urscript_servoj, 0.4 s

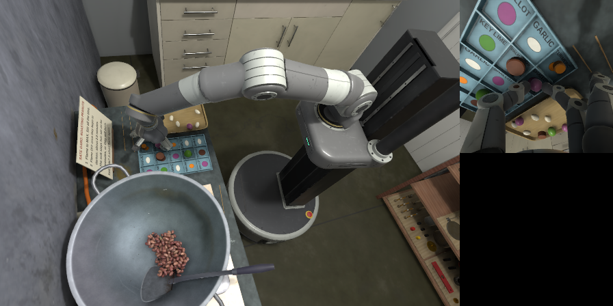R joints -15 64 -26 76 5 58 10, 687 -49 28, -10 -14 -99, 79 -61 1, 20, tips 0 -23 176, 30 106 171, 0 20 178, -30 106 171. Torso joints 775. Base. Camera 615 505 950, -21 -47 -86, -98 11 18
servoj([-0.2688, 1.1249, -0.4588, 1.3319, 0.0870, 1.0162, 0.1718])
rq_move(221)
set_thumb([0.000, -0.023, 0.176])
set_index([0.030, 0.106, 0.171])
set_middle([0.000, 0.020, 0.178])
set_ring([-0.030, 0.106, 0.171])
set_torso([0.775])
set_base([0.000, 0.000, 0.0000])

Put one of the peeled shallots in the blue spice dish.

servoj([-0.2688, 1.1240, -0.4588, 1.3325, 0.0866, 1.0162, 0.1712])
rq_move(209)
set_thumb([0.000, -0.027, 0.176])
set_middle([0.000, 0.024, 0.179])
